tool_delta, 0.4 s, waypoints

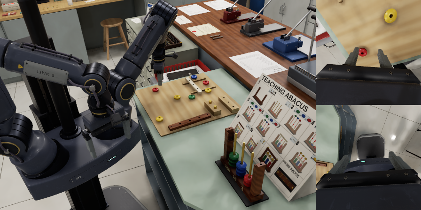R -191 573 644, 0 100 0, -77 0 -63, 110. L -51 783 1369, 0 100 0, -13 0 -99, 52. Base. Camera 1613, -5 57 82, 100 9 0

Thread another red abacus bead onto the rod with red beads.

R500500500500500500500 L460480526500500492500 B500500500
